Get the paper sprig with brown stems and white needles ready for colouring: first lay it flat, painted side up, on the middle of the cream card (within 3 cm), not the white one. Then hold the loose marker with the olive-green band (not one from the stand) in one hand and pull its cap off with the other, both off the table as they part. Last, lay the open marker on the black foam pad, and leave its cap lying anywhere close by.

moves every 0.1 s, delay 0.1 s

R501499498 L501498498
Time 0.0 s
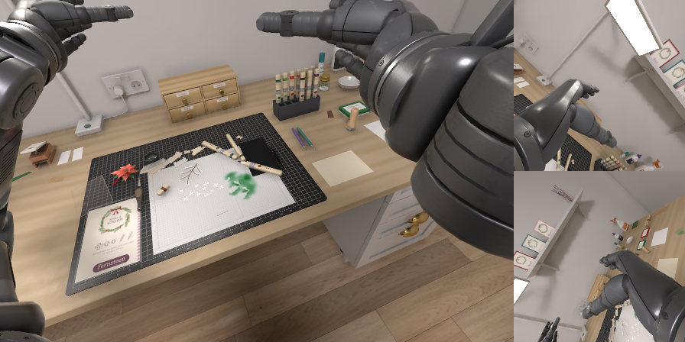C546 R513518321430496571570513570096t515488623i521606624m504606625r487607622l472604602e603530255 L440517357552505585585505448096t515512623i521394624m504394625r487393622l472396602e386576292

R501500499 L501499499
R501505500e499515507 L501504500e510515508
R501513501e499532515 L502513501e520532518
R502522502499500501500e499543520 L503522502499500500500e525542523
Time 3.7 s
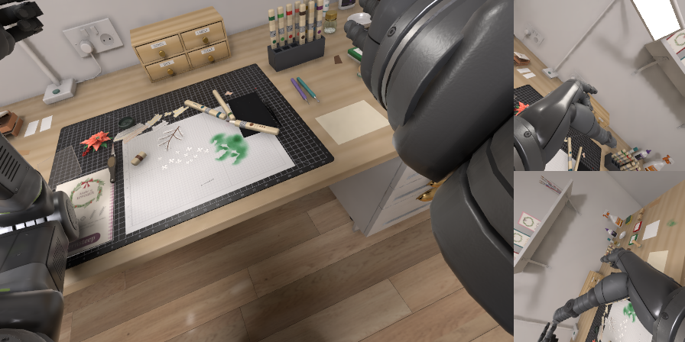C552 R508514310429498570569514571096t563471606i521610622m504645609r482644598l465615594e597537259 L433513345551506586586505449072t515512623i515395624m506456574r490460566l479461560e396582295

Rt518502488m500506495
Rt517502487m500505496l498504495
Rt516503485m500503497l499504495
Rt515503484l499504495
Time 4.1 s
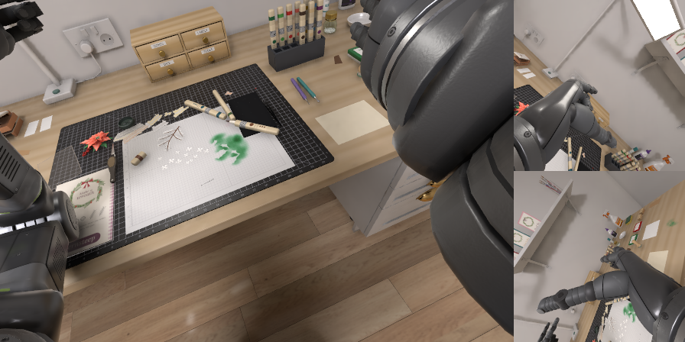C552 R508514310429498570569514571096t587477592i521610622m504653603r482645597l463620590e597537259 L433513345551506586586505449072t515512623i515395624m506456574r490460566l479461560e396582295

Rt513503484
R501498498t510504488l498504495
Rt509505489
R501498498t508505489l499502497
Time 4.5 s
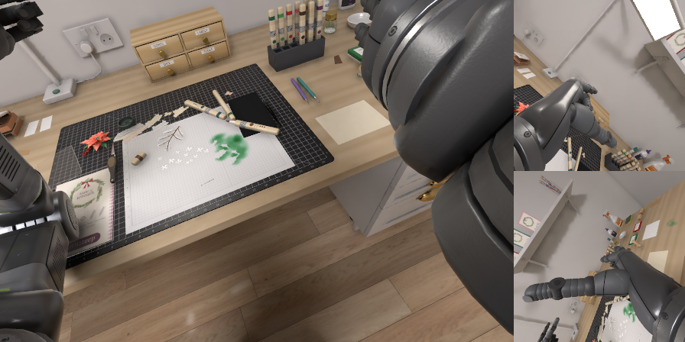C552 R508514310429498570569514571096t603481573i521610622m504653602r482645597l462624585e597537259 L433513345551506586586505449072t515512623i515395624m506456574r490460566l479461560e396582295

Rt508506487l500500499
Rt508506486l501499501
Rt507506488
Rt506506488 L502499500
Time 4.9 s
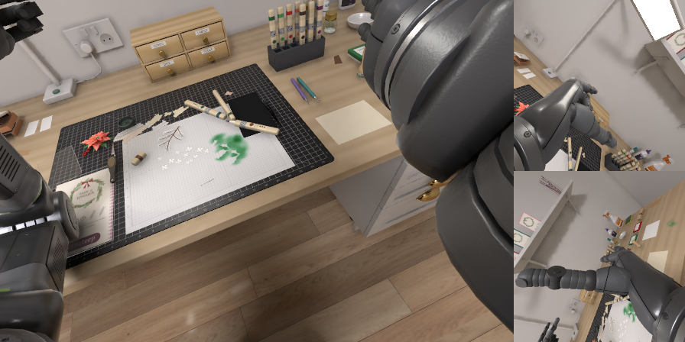C552 R508514310429498570569514571096t614488557i521610622m504653602r482645597l462624584e597536259 L433513345551506586586505449072t515512623i515395624m506456574r490460566l479461560e396582295

Rt506507483 L504500501499501501500
Rt505507480 L508500502498502503500
Rt503505483 L512501503498503505500
L517502504497504506500
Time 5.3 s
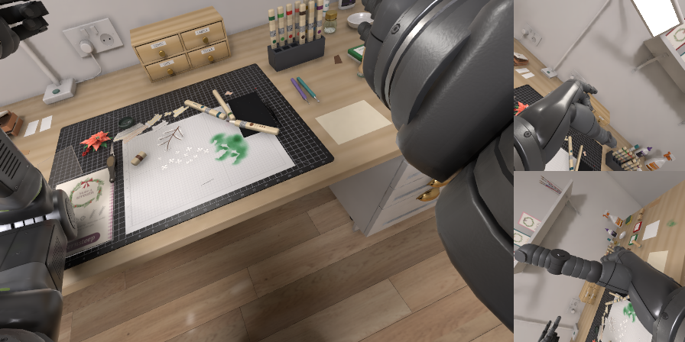C552 R508514310429498570569514571096t621500538i521610622m504653602r482645597l462624584e597536259 L435514346552509585585506447072t515512623i515394624m506456574r490460566l479461560e396581295

L521503505496505508500
L523504505496505509500
L525507506495506511500
L526510507493506512500
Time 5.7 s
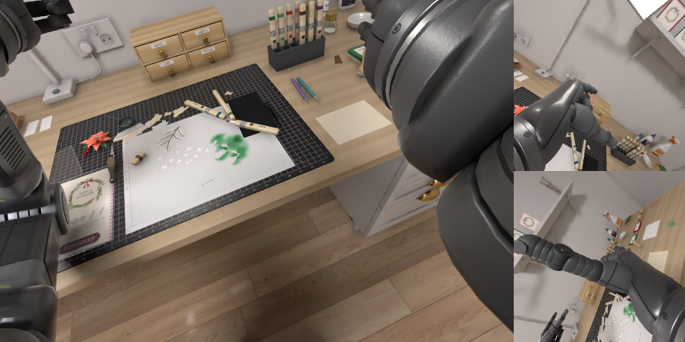C552 R508514310429498570569514571096t622501532i521610622m504653602r482645597l462624585e597536259 L444516348556520580580513441072t515512623i515394624m506456574r490460566l479461560e396577297

L527513508492506513500e497484505
L526516508492506514500e495482503
L524519508491505515500e494482502
L521523508490505516500e495481501
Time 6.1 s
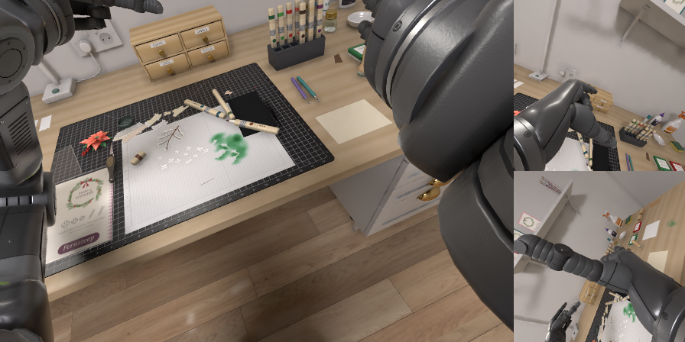C552 R508514310429498570569514571096t622501532i521610622m504653602r482645597l462624585e597536259 L455523351556540572571520433072t515512623i515394624m506456574r490460566l479461560e395570299

R500499498 L517526508489504517500e494481500
L513530508489504517500e493482498
L507531507488502516500e492482497
L502533507487501516500e493482497
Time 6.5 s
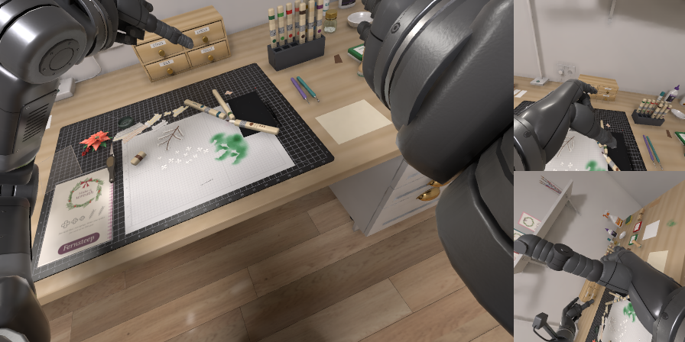C552 R508514310429498570569514571096t622501532i521610622m504653602r482645597l462624585e597536259 L461536355548563561562525426072t515512623i515394624m506456574r490460566l479461560e393562299

L496534506487500516500e493484496
L491536505486500515500e492484494
L486536504486498514500e491485493
L482535503486497513500e492486493
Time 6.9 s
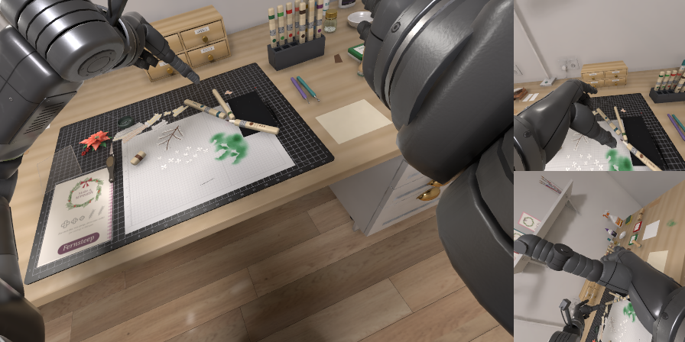C552 R508514310429498570569514571096t622501532i521610622m504653602r482645597l462624585e596536259 L458552357531583547557523421072t515512623i515394624m506456574r490460566l479461560e390555297

L479534501486497512500e492489492
L477534499486497511500e492491492
L475532497487496509500e492491491
L475530496487496508500e493493492
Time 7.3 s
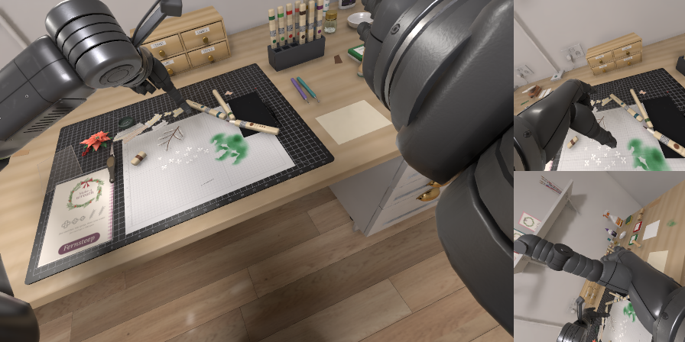C552 R508514310429498570569514571096t622501532i521610622m504653602r482645597l462624585e597536259 L448568358515594530557516420072t515512623i515394624m506456574r490460566l479461560e386550294

L475527495488496507500e492494491
L477525494489496506500e494497493
L478522493490496505500e494497493
L481519493491496505500e497498496
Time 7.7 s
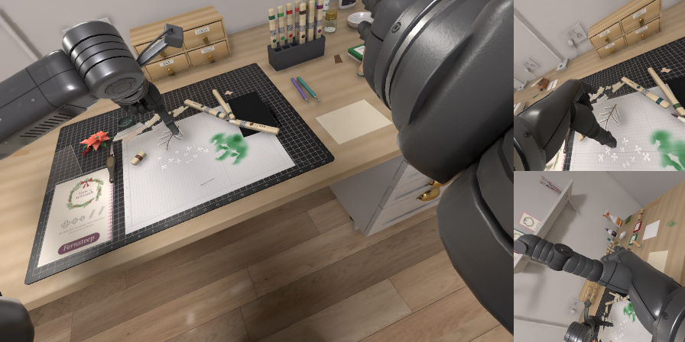C552 R508514310428498570569514571096t622501532i521610622m504653602r482645597l462624585e597536259 L437579355505599514561508421072t515512623i515394624m506456574r490460566l479461560e383548290

L483515493492497504500e497498496
L487512494494498503500e497499496
L490509495496498501500e498499497
L494506496497498501500
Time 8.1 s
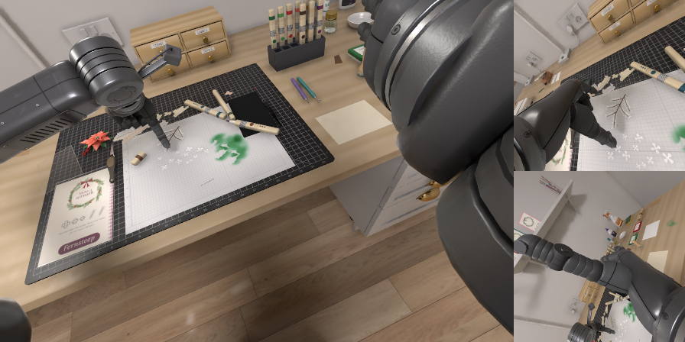C552 R508514310429498570569514571096t622501532i521610622m504653602r482645597l462624585e597536259 L430586353499600504564503423072t515512623i515394624m506456574r490460566l479461560e381547288

L497502497
hold
hold
hold
hold
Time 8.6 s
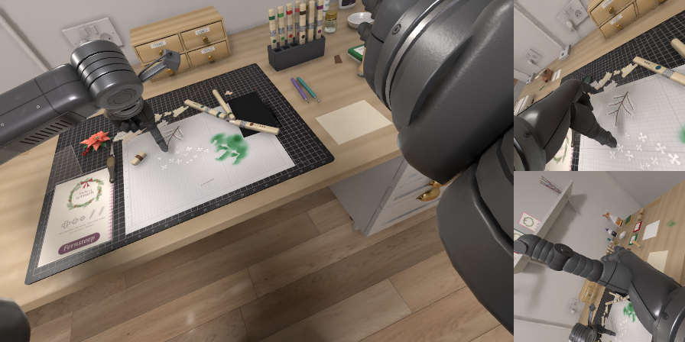C552 R508514310429498570569514571096t622501532i521610622m504653602r482645597l462624585e597536259 L429588352499600502565502424072t515512623i515394624m506456574r490460566l479461560e381547287

hold
hold
L501497498
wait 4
R499500500500499499500
R495504503499498496500
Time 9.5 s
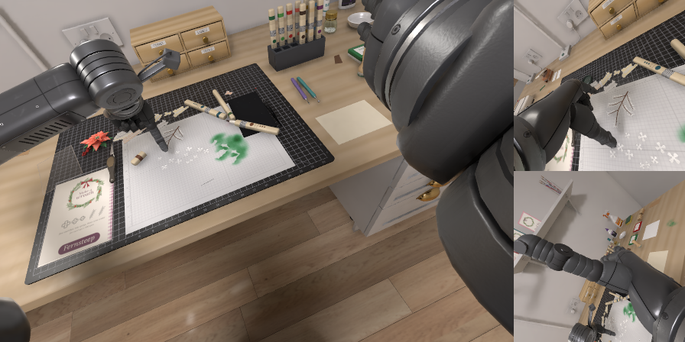C552 R508514310429498570569514571096t622501532i521610622m504653602r482645597l462624585e597536259 L429587352499600502565502424072t515512623i515394624m506456574r490460566l479461560e381547287

R491509507498497492500e496503504
R487513510498496488500e493505506
R484518513497494484500e492507507
R479522515497491481500e491507507
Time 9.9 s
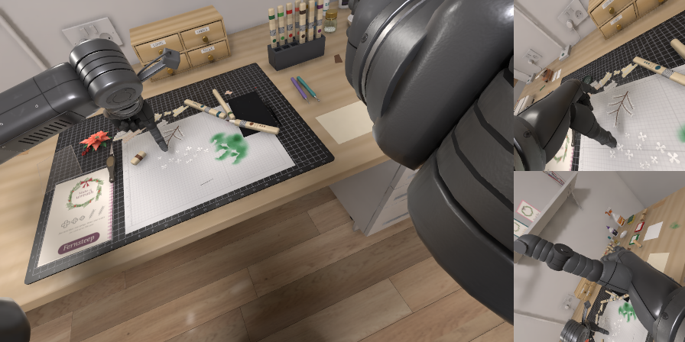C552 R504518313426507567567509573096t622501532i521610622m504653602r482645597l462624585e595537260 L429587352499600502565502424072t515512623i515394624m506456574r490460566l479461560e381547287

R476528517497490479500e489509509
R474532518498488477500e487508509
R473536518498486475500e487508509
R473538517499484474500e484511510
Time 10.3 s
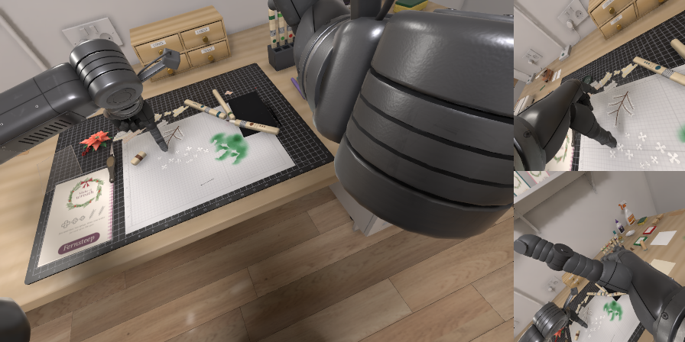C552 R494530320423532555556493582096t622501532i521610622m504653602r482645597l462624585e591540264 L429587352499600502565502424072t515512623i515394624m506456574r490460566l479461560e381547287

R473541516500483473500e483512510
R473543516502481473500e482511510
R473543515504480474500e482511509
R475545513505480475500e481513509
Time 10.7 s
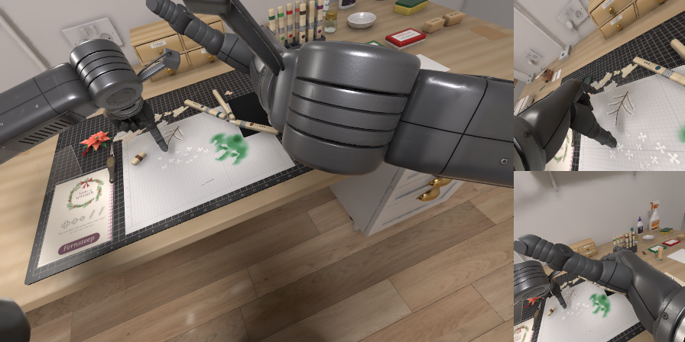C552 R483549326430561537528476593096t622501532i521610622m504653602r482645597l462624585e584544268 L429587352499600502565502424072t515512623i515394624m506456574r490460566l479461560e381547287

R477543512507479476500e481512508
R479542511508479478500e481512508
R481539511509480480500e481511507
R483536510510481482500e481511506
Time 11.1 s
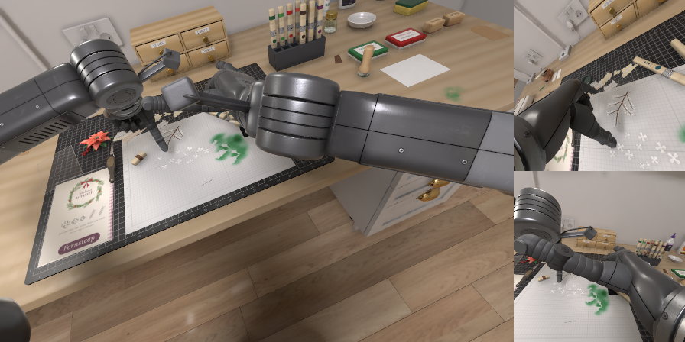C552 R473568332446580524490465593096t622501532i521610622m504653602r482645597l462624585e577549271 L429587351499600502565502424072t515512623i515394624m506456574r490460566l479461560e381547287

R485532509511483484500e482510505
R487529508511484485500e483510504
R489525507510486487500e485509504
R491521506509488490500e487508503
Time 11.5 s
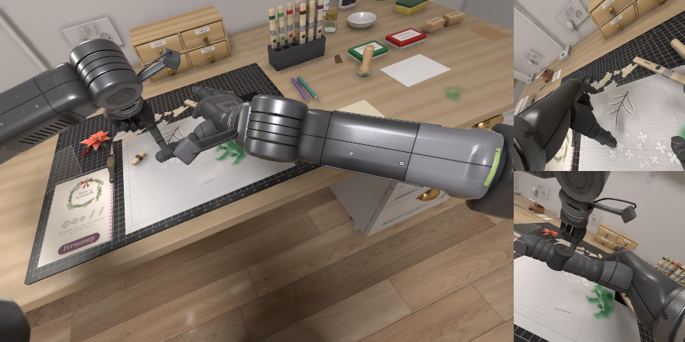C552 R467583336460588525457459580096t622501532i521610622m504653602r482645597l462624585e570553273 L429587351499600502565502424072t515512623i515394624m506456574r490460566l479461560e381547287

R493518505508490492500e489507502
R495512504507492493500e490504501
R496509502506494495500e493504501
R498505501504496497500e495503501
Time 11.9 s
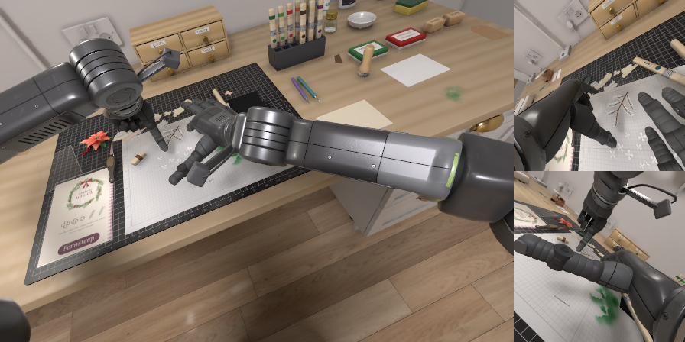C552 R464591339468590529440457568096t622501532i521610622m504653602r482645597l462624585e565555274 L429587351499600502565502424072t515512623i515394624m506456574r490460566l479461560e381547287

hold
hold
hold
hold
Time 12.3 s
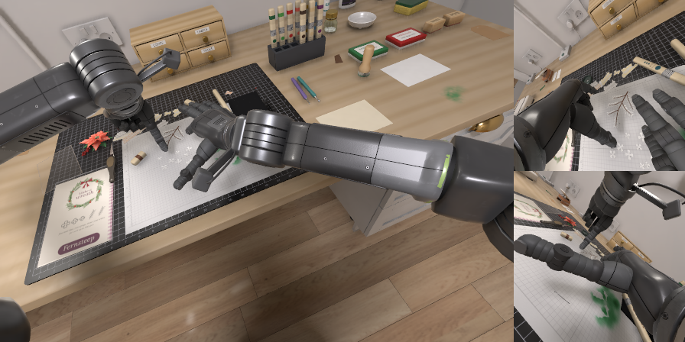C552 R463593339469590531437456564096t622501532i521610622m504653602r482645597l462624585e565556274 L429587351499600502565502424072t515512623i515394624m506456574r490460566l479461560e381547287

R500499500 L500499499t500499500i500501500
R499500501 L500500499t500494502i500506502
R497500501 L500501499t500488501i500511501
R497500501 L500501499t500486500i500515498
R497500502 L499500499t500489498i500512496
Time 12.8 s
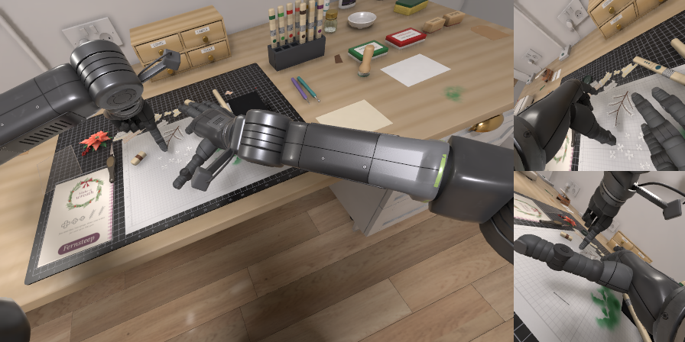C552 R463593340469590531437456564096t622501532i521610622m504653602r482645597l462624585e564556274 L429588351499600502565502424063t515506625i515401626m506456574r490460566l479461560e381547287

R497500503 L499500499t500491493i500510489
R496500502 L500500499t500489486i500511484
R497500502 L500500499t501490485i501511487
R497500503 L500500499t501491489i501510494
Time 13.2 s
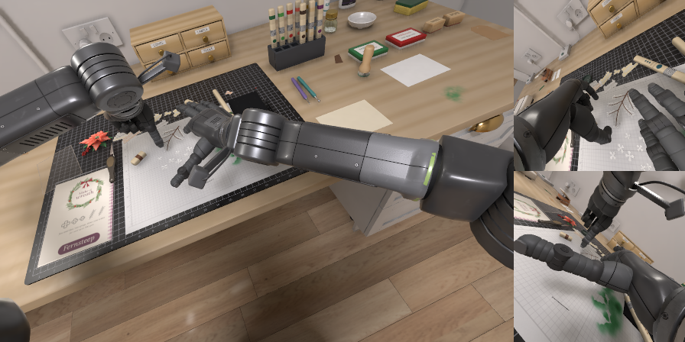C552 R461594342469590531437456564096t622501532i521610622m504653602r482645597l462624585e561556274 L429589351499600502565502424038t516490618i516419614m506456574r490460566l479461560e381547286

R497500503 L500501499t501488495i501510499
R497500503 L500501499i502512500
R497500502 Lt501489499i501505500
R497500502 L500500499i501505500
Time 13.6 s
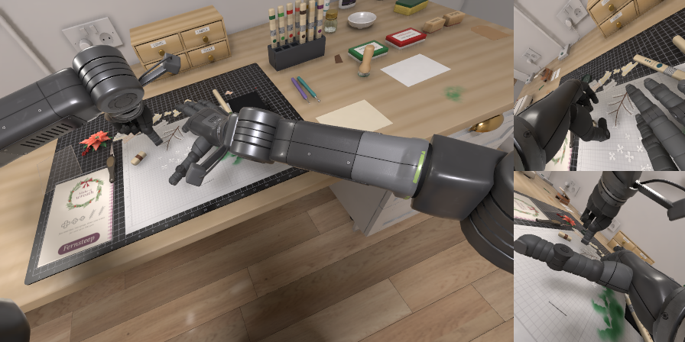C552 R460594343469590531437456564096t622501532i521610622m504653602r482645597l462624585e559556275 L429589352499600502565502424018t517477607i517432608m506456574r490460566l479461560e381547286

R497501502 L499500499i500503500
R497501502 L499501499t500499500i500501499
R496501503 Lt500499498i501508497m500500499r500499499l500500499
R496501502 L500500499t500501500i500501500m500500501r500499500l500501500
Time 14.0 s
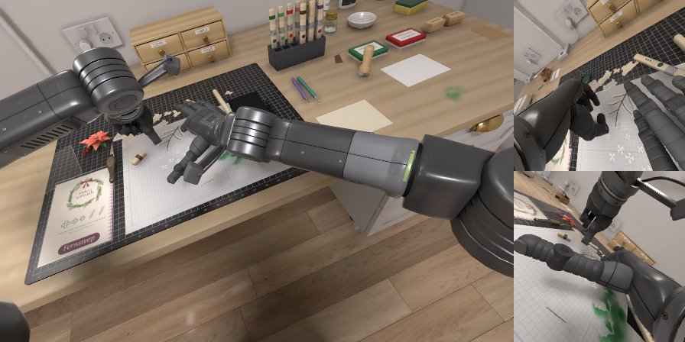C552 R458595345469590531437456564096t622501532i521610622m504653602r482645597l462624585e557556275 L428590352499600502565502424009t518470606i518437608m506456574r490460566l479461560e380548286

R497501502 L500500499t500498500i500501500m500500501l500501500
R498502502 Lt501490497i501507497m500500498r500500499l500500499
R497502502 L501500499t500499500i500499500m500500499r500501500l500499500
R497502502 L501501499t500501501
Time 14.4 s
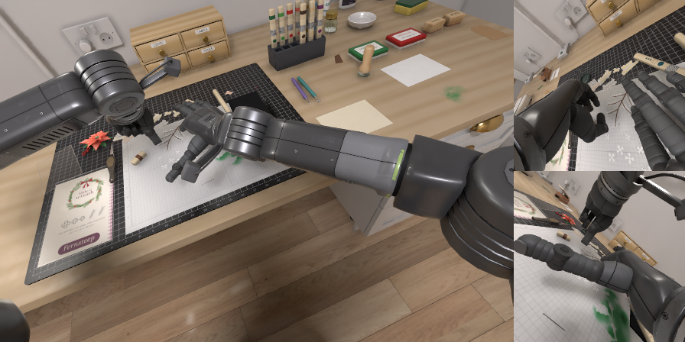C552 R457596346469590531437456564096t622501532i521610622m504653602r482645597l462624585e555556275 L428591352499600502565502424004t518467606i518441607m506457574r490459566l479461559e380548286

R498501501 Li499495502m500500501r500500501
R499502501 L500500498t500501501m500500501
R499503500 L501500498
R498503500 L501502499
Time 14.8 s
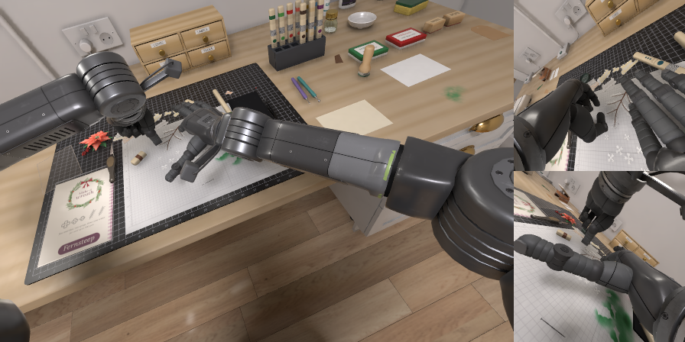C552 R456598348469590531437456564096t622501532i521610622m504653602r482645597l462624585e553557275 L428592352499600502565502424006t518468606i518439607m506457574r490460566l478461560e380548286

R499502500 L501504499
R499502500 L500505499
R500502499 L500505499
R500502499 L500505499
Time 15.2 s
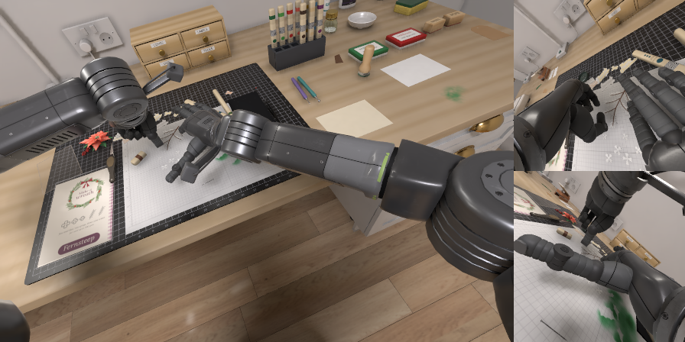C552 R455599348469590531437456564096t622501532i521610622m504653602r482645597l462624585e551558275 L428594352499600502565502424005t518468606i518438607m506457574r490460566l478460560e380548286

R500501499 L500505499
R500501499 L500504499
R500500499 L500503499
R500500499 L501502499
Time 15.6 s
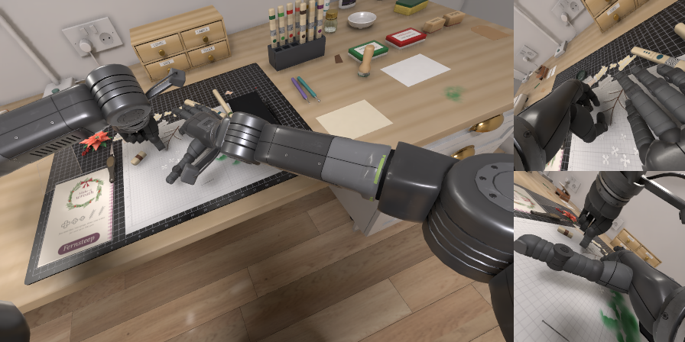C552 R455600348469590531437456564096t622501532i521610622m504653602r482645597l462624585e551558275 L428596352499600502565502424005t518468606i518438607m506457574r490460566l478460560e380549286

hold
hold
R501499499
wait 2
R500500498 L501500499500504500500t500499500i500501500
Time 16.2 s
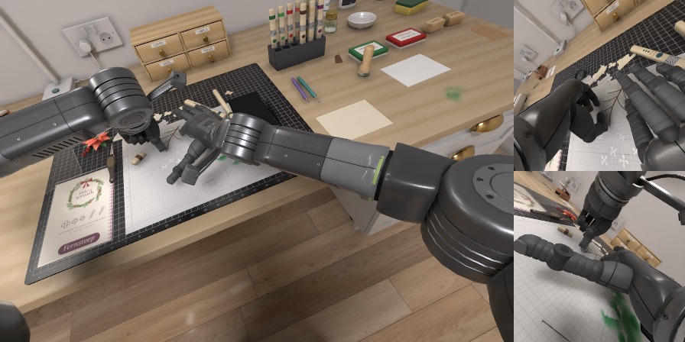C552 R455601349469590531437456564096t622501532i521610622m504653602r482645597l462624585e550559275 L428597352499600502565502424005t518468606i518438607m506457574r490460566l478460560e380549286

R500501498 L503501499500507501500t500496499i500503499m500500499r500500499
R500501498 L502502499501506501500t500499500i500501500m500500501r499500500
R501500499 L501501499t500496498i500504498m500500499r500500499l501500499
R501500499 L500500499t500501501i500500501m500500501r500500501l501500500
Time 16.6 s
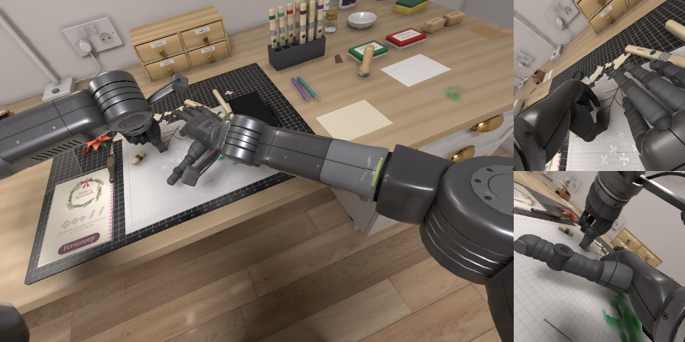C552 R455602349469590531437456564096t622501532i521610622m504653602r482645597l462624585e550559275 L429598352498600502560503420002t518465606i518440607m506457574r490460566l478460560e380549285

Lt500498499i500503499m500500499r500500499l500500499
Lt500502501i500499501m500500501r500500501l500501500
Li500499501
hold
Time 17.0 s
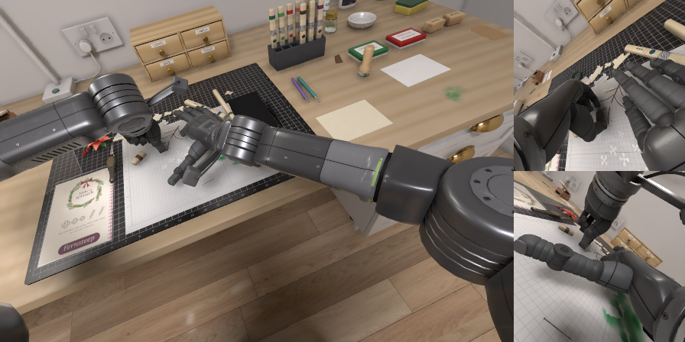C552 R455602349469590531437456564096t622501532i521611622m504653602r482645597l462624585e550559275 L429598352498600502559503420000t518464606i518442607m506457574r490460565l479461559e379549285

hold
hold
Li499499500
Lt499501500
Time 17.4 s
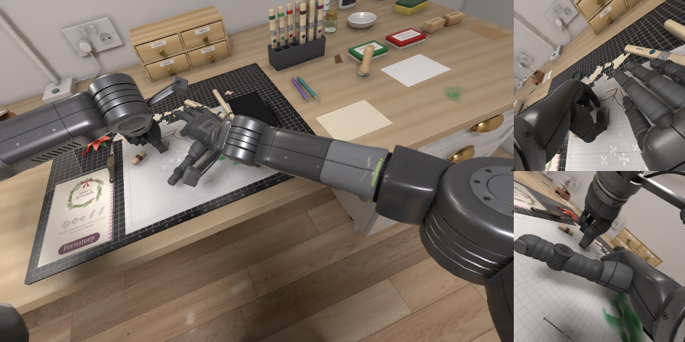C552 R455602349469590531437456564096t622501532i521611622m504653602r482645597l462624585e550560275 L429598352498600502559503420002t518466606i518441608m506457574r490460566l479461559e379549285

Li499498500
hold
R500498498
R500497498 Lt500500501
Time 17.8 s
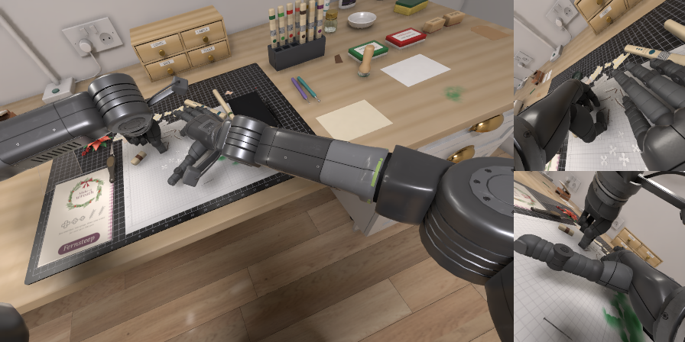C552 R455602349469590531437456564096t622501532i521611622m504653602r482645597l462624585e550560275 L429598352498600502559503420003t517466606i518439607m506457575r490460566l479461559e379549285

Li500500501
hold
Lt501501500
hold
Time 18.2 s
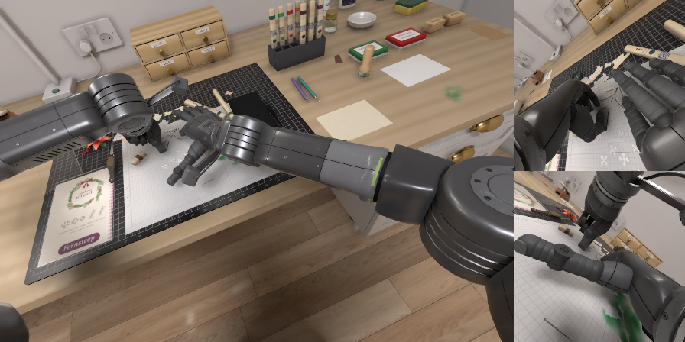C552 R454602349469590531437456564096t622501532i521611622m504653602r482645597l462624585e550559275 L429598352498600502559503420003t517466607i518439608m506457575r490460566l479461559e379549285

hold
L501498499
L501497499
L501497498500501500500t500499500i500501500
L502497496501502501500
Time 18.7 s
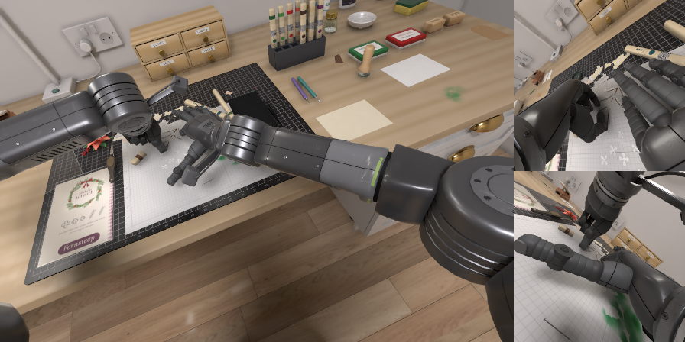C552 R454602349469590531437456564096t622501532i521610622m504653602r482645597l462624585e550559275 L429598352498600502559503419004t518467606i518439608m506457575r490460566l479461559e380549285

hold
hold
hold
L500500499
L499501499
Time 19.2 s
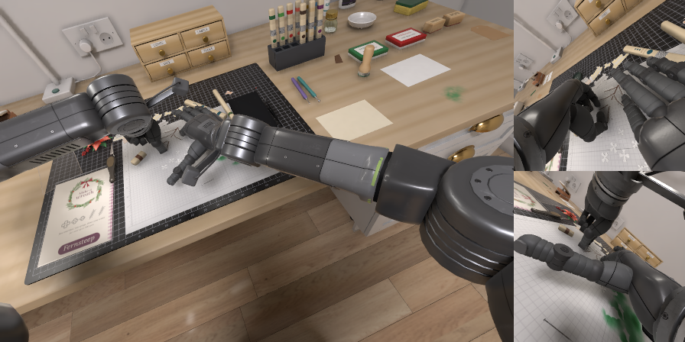C552 R454601349469590531437456564096t622501532i521610622m504653602r482645597l462624585e550559275 L429598351497600503558504419003t518466606i518440608m506457575r490460566l479461559e379549284

hold
hold
Li500499500
hold
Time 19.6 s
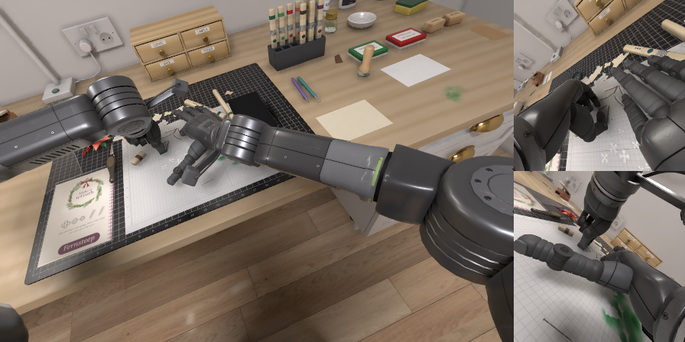C552 R455601349469590531437456564096t622501532i521610622m504653602r482645597l462624585e550559275 L429598351497600503558504419003t518466606i518440608m506457575r490460566l479461559e379549284

hold
L501498499t499501500
L501497500500501500500
L500497501500507500500
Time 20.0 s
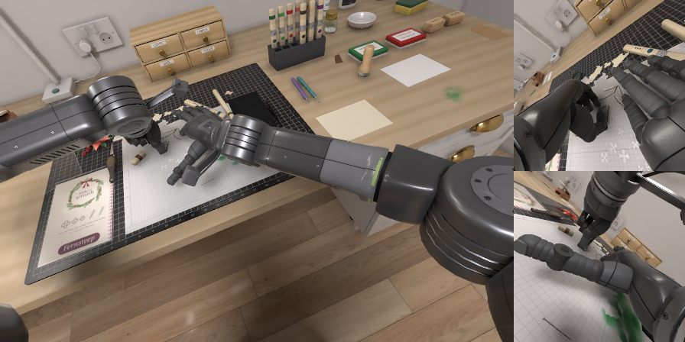C552 R454602349469590531437456564096t622501532i521610622m504653602r482645597l462624585e550559275 L429598351497600503558504419003t518466606i518440608m506457575r490460566l479461559e379549284

L499497501500512499500
L499498500500509500500
L500499499500504500500
hold
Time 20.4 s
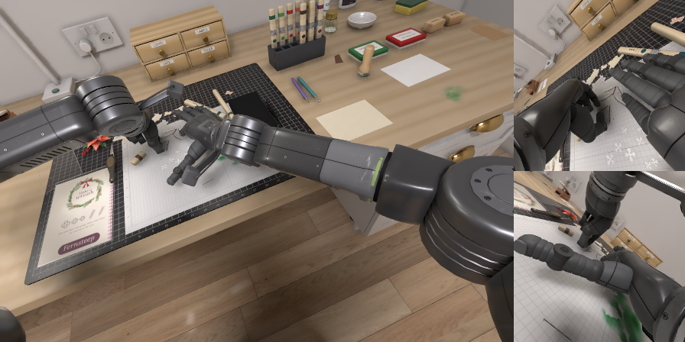C552 R454601348469590531437456564096t622501532i521610622m504653602r482645597l462624585e550559275 L429598352498600503548503412004t517467606i518439608m506457575r490460566l479461559e377549281

hold
hold
hold
L500499499
L500500499
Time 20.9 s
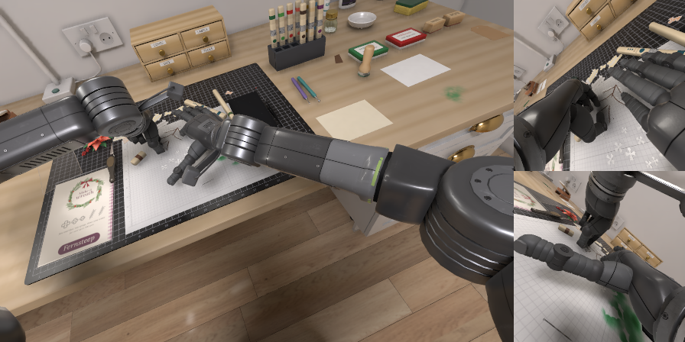C552 R455601349469590531437456564096t622501532i521610622m504653602r482645597l462624585e550559275 L429598352498600503547503412004t517467606i518439608m506457575r490460566l479461559e377549281

hold
hold
L501499499
hold
L501499499503500501500i499501500
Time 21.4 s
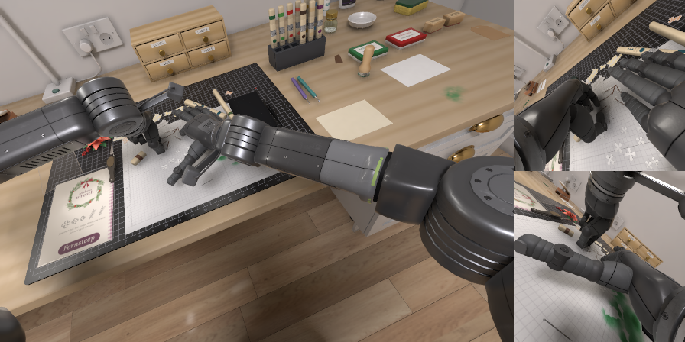C552 R455601349469590531437456564096t622501532i521610622m504653602r482645597l462624585e550559275 L429598352498600503547503412004t517467606i518440608m506457575r490460566l479461559e377549281

L501499498505500503500
hold
Lt501500501
Li500499500
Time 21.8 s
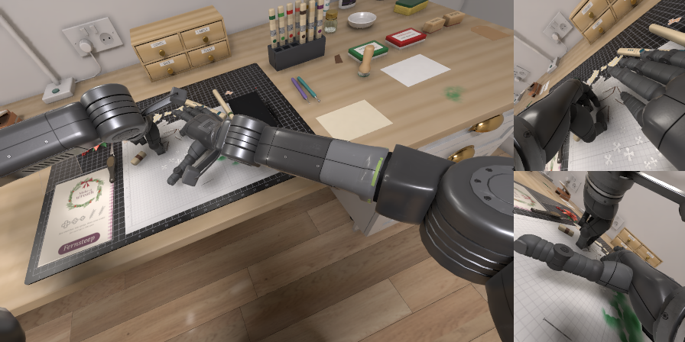C552 R455602349469590531437456564096t622501532i521610622m504653602r482645597l462624585e550559275 L429598352496600507547508412003t517466606i518440608m506457575r490460566l479461559e377550281

Li500499500
Li500500499
Li500501500
hold
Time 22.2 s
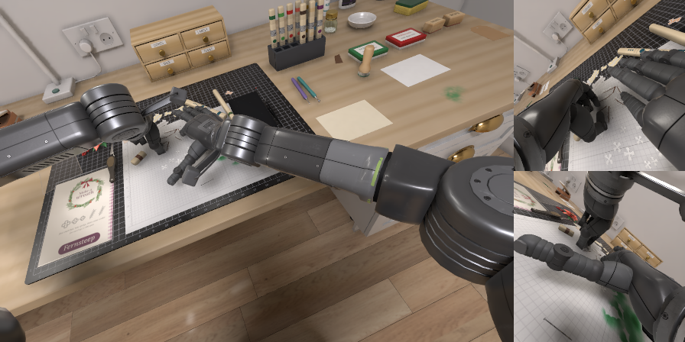C552 R455602349469590531437456564096t622501532i521610622m504653602r482645597l462624585e550559275 L429598352496600507547508412003t518466606i518440607m506457575r490460566l479461559e377550281

hold
hold
Lt500501501
hold
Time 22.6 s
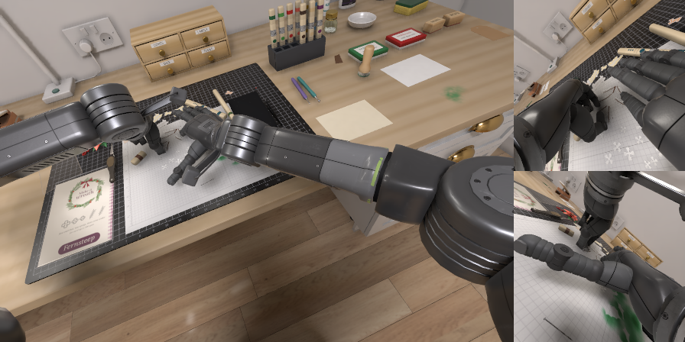C552 R454602349469590531437456564096t622501532i521610622m504653602r482645597l462624585e550559275 L429598352496600507547508412002t518466606i518440608m506457575r490460566l479461559e377550281

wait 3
Lt500502502
hold
hold
L500500499
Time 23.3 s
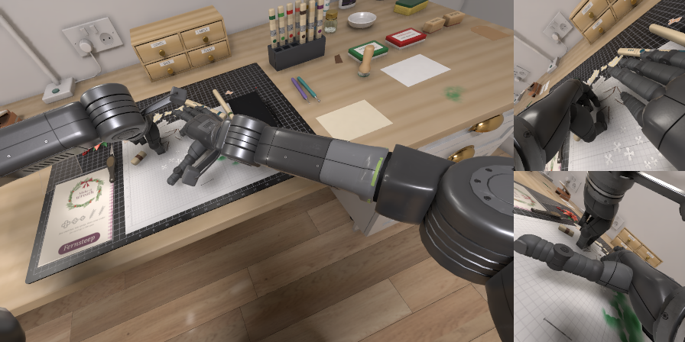C552 R454602349469590531437456564096t622501532i521610622m504653602r482645597l462624585e550559275 L429598352496600507547508412003t517466606i518440608m506457575r490460566l479461559e377550281

hold
hold
hold
Lt500502501
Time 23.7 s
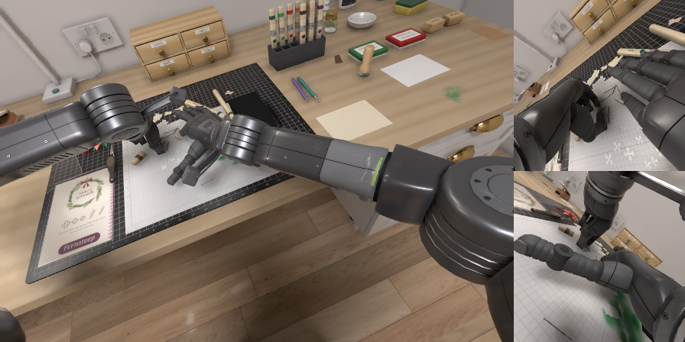C552 R454602349469590531437456564096t622501532i521610622m504653602r482645597l462624585e550559275 L429598352496600507547508412003t517466607i518440608m506457575r490460566l479461559e377550281

hold
hold
hold
hold
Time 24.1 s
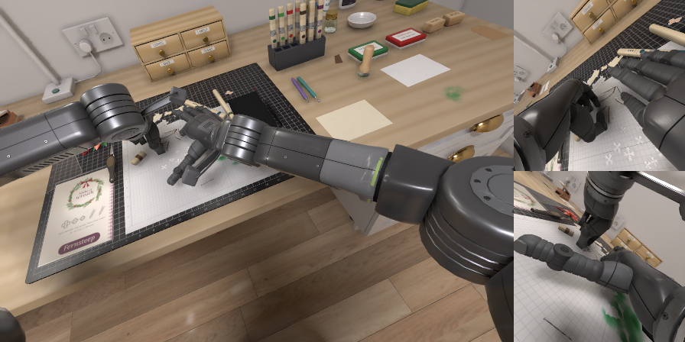C552 R454602349469590531437456564096t622501532i521610622m504653602r482645597l462624585e550559275 L429598352496600507547508412003t517466606i518440608m506457575r490460566l479461559e377550281

hold
hold
Lt501502501
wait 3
Lt500502501
hold
